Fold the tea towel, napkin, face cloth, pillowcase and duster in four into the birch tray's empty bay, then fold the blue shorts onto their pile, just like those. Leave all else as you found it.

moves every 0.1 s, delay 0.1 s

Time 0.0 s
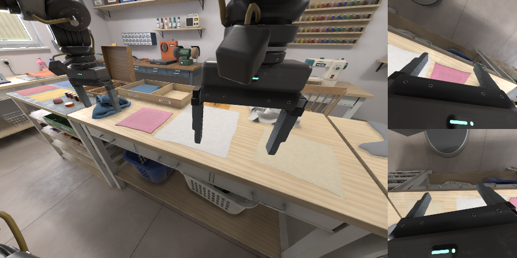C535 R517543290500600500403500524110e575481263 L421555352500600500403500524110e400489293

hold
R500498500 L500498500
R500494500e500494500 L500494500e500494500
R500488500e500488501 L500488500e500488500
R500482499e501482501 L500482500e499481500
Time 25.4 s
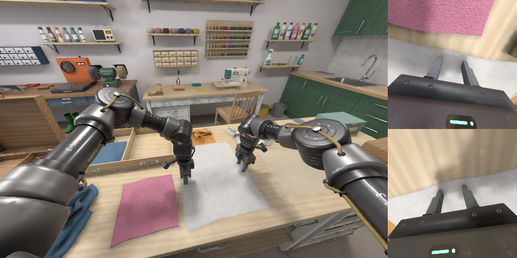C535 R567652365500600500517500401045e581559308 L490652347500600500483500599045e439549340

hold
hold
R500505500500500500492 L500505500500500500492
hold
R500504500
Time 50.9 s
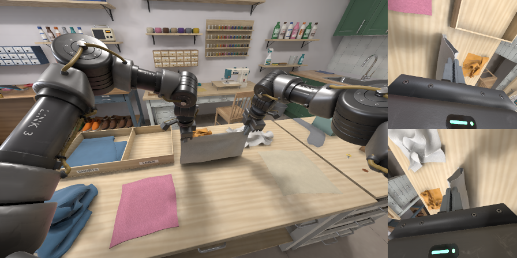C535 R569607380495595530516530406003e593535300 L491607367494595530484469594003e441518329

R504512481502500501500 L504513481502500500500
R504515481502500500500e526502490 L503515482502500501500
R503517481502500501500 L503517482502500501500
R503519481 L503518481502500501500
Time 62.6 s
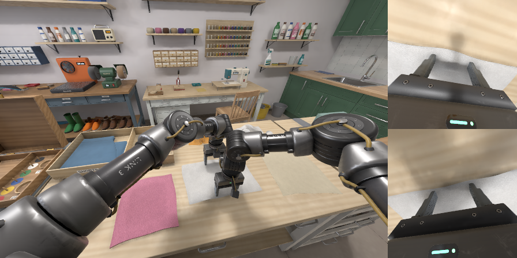C535 R538651328500600500401500483078e587554306 L529651372500600501599500517077e488562327

R500500500500500500496 L500502500500500500497
hold
R500500500500500500494 L500501500500500500496
hold
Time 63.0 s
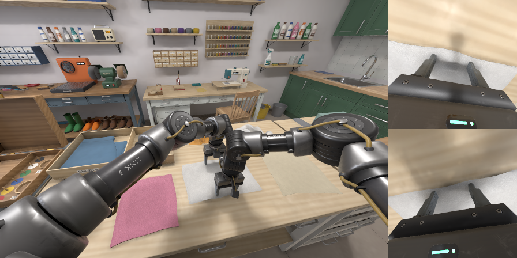C535 R538651328500600500401500483072e587554306 L529651372500600501599500517071e488562327

R500500501500500500496 L500502500500500500497
hold
hold
hold
R500501500500500500497 L500502500500500500496
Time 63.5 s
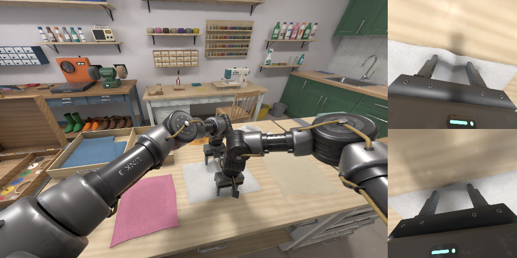C535 R538651328500600500401500483068e587554306 L529651372500600501599500517068e488562327

hold
R500500500500500500497 L500501500500500500497
R500500500
hold
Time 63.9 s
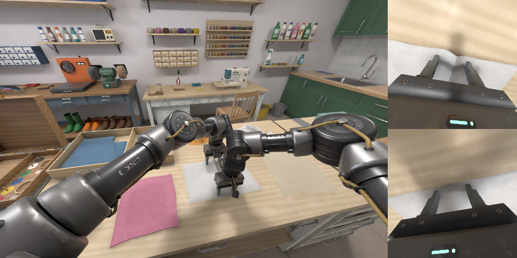C535 R537651328500600500401500483062e587554306 L529651372500600501599500517062e488562327

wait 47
R500500500500500500495 L500502500500500500496
hold
hold
hold
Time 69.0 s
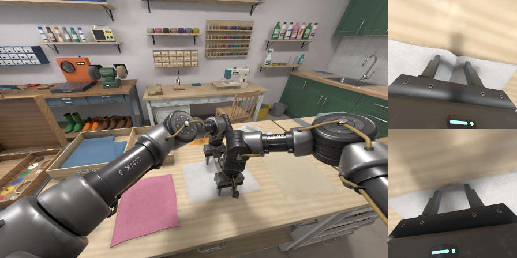C535 R537651328500600500401500483057e587554306 L529651372500600501599500517058e488562327

R500500500500500500497 L500502500499500500496
hold
L500502500500500500500
hold
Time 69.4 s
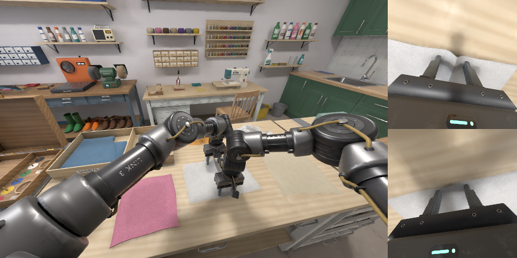C535 R537651328500600500401500483054e587554306 L529651372500600500599500517054e488562326

R500501501500500500497 L500501500500500500497
L500501500500500500497
hold
R500500500
hold
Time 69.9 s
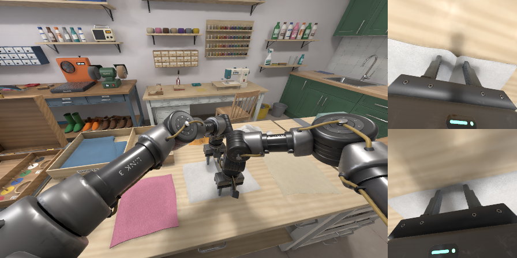C535 R537651328500600500401500483051e587554306 L529651372500600501599500517052e488562326

R500500500500500500497 L500502500500500500496
R500500500500500500497
hold
hold
R500500500500500500496 L500502500500500500496
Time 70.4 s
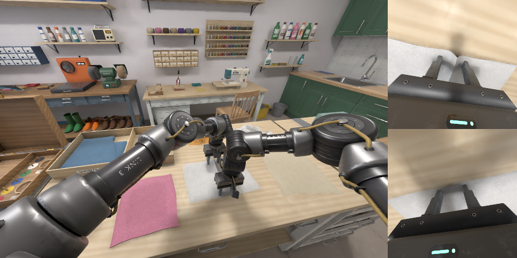C535 R537651328500600500401500483048e587554306 L529651372500600501599500517048e488562326

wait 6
R500501501
hold
hold
hold
R501501501
R501502501499500500497 L500502500500500500496
hold
